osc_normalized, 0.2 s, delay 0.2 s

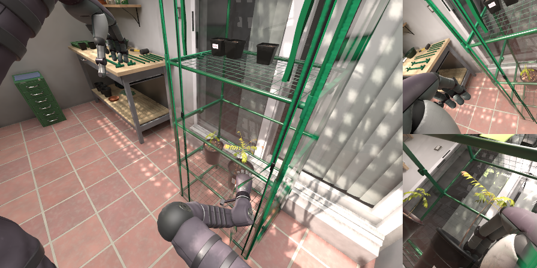R 671 -195 603, 77 -14 -62, 61 -11 78, 3, tips 15 30 139, 20 49 141, 5 47 141, -13 55 137, -27 58 120. L 525 233 1230, 0 0 -100, -100 0 0, 114, tips 15 24 137, 21 -109 141, 4 -109 140, -13 -110 136, -28 -111 118. Camera 60 2 1356, 80 1 -60, 1 -100 0

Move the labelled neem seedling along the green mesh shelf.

[0.109, 0.097, -0.018, -0.009, 0.001, 0.128, 1.00, -0.013, 0.002, 0.000, 0.006, 0.004, 0.000, 0.000, 0.000, 0.000, 0.000, 0.000, 0.000, 0.000, 0.000, 0.000, 0.000, 0.000, 0.000, 0.000, 0.000, 0.000, -1.00, 0.000, 0.000, 0.000, 0.000, 0.000, 0.000, 0.000, 0.000, 0.000, 0.000, 0.000, 0.000, 0.000, 0.000, 0.000]
